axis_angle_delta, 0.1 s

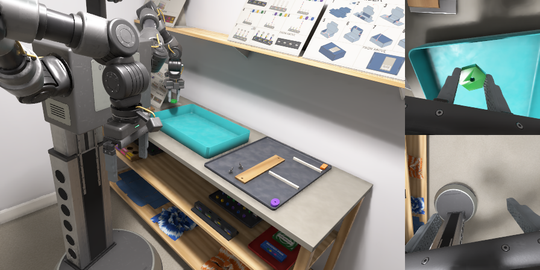R 420 -257 348, 1 0 -100, 13 -99 0, 110. L -91 654 147, 1 0 -100, 59 81 0, 39. Base. Camera 843 -691 733, -42 79 -44, 86 51 9

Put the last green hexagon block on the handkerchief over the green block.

right position: 0.2 -0.2 0.0; rotation: 0.72 0.69 -0.08 0.1
left position: 0.2 -0.1 0.1; rotation: 0.47 0.88 -0.07 0.2; gripper: 3.1
base: -5.4 -0.2 3.8
